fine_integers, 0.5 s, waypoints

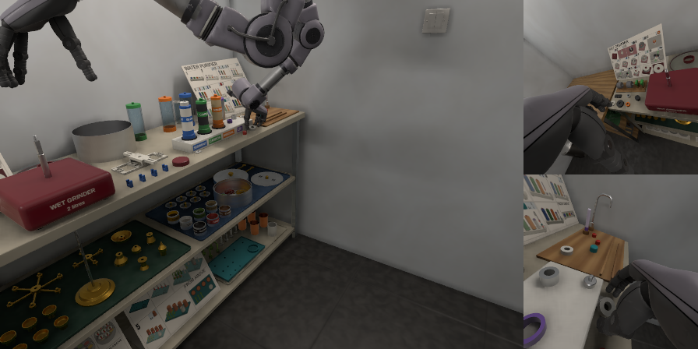R 111 -488 844, 14 -24 -96, -79 -61 4, 45, tips 15 17 124, 23 77 126, 5 77 126, -11 40 66, -27 38 59. L 553 285 1184, 0 0 -100, -100 0 0, 96, tips 15 12 123, 26 -105 124, 5 -106 125, -16 -106 122, -40 -102 103. Base. Camera 301 899 1252, -15 -89 -42, -98 17 -3
11071,-48799,84442,26580,-13066,3510,4512,1499,1685,12420,2316,7668,12569,500,7725,12561,-1128,3984,6592,-2711,3792,5939,55302,28533,118414,22225,-22198,3,9600,1503,1198,12309,2592,-10543,12443,500,-10620,12530,-1612,-10634,12168,-3972,-10203,10318,0,0,0

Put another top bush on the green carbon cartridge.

11073,-48798,83742,26591,-13066,3519,3378,1504,2372,12423,2284,7114,12513,500,7073,12506,-1139,3976,6592,-2738,3786,5948,55331,28532,118408,22217,-22196,8,9600,1500,1198,12309,2592,-10543,12444,500,-10620,12530,-1612,-10634,12168,-3972,-10203,10318,-3,-26,-2
